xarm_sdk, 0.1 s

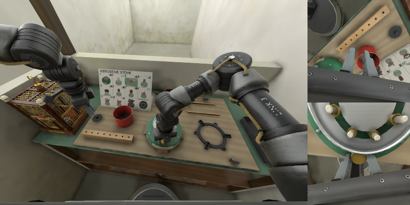R 381 -54 95, 2 0 -100, 21 -98 0, 33. L 438 290 285, 0 0 -100, 87 49 -1, 20. Base. Head 0 45. Camera 130 0 651, 71 0 -71, 0 -100 0
right.set_servo_cartesian([381.5, -54.2, 95.2, -180.0, -0.9, 12.4])
right.set_gripper_position(255)
left.set_servo_cartesian([437.5, 290.5, 284.6, -179.7, 0.1, 119.1])
left.set_gripper_position(151)
base.move(0.0, 0.0, 0.0)
head.move(-0.1, 45.2)

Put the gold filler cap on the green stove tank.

right.set_servo_cartesian([381.4, -53.8, 91.9, -180.0, -0.9, 7.4])
right.set_gripper_position(5)
left.set_servo_cartesian([438.4, 290.7, 284.4, -179.7, 0.0, 119.1])
